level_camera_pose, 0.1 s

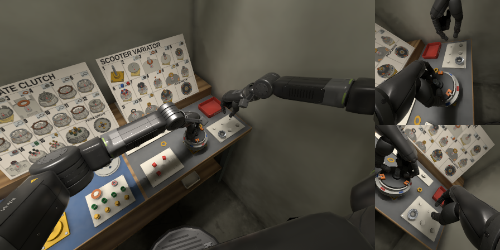R 178 534 514, 0 100 0, -71 0 70, 7, tips 15 31 125, 16 63 126, 6 44 74, -10 40 66, -22 39 60. L 35 576 437, 21 98 -8, -34 -1 -94, 21, tips 16 -22 106, 17 -72 107, 6 -44 74, -10 -40 66, -22 -39 59. Base. Head -15 50. Camera 665, 0 77 64, 100 0 0
R544633379500600500429500570007t500500500i500500500m500500500r500500500l500500500 L509644359521598492466499406021t500500500i500500500m500500500r500500500l500500500 B500500500 E500500

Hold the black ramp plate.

R544633378500600500429500570007t500500499i500500499 L509646359521598492466500406020t500501500l501499500
